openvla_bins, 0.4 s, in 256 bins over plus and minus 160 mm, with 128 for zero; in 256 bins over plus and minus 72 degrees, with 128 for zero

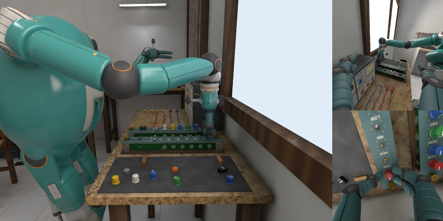R 148 78 696, 4 96 26, 18 -27 95, 19, tips 0 -18 145, 12 17 146, -12 18 147. L -48 -297 1062, 28 30 -91, -96 4 -28, 126, tips 0 75 145, 12 -74 147, -12 -74 147. Base. Camera 314, -2 -97 -25

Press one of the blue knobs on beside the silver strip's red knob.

121 114 118 128 118 126 42 128 128 128 128 128 128 128 128 128 128 128 128 128 128 128 255 128 128 128 128 128 128 128 128 128 128 128 128
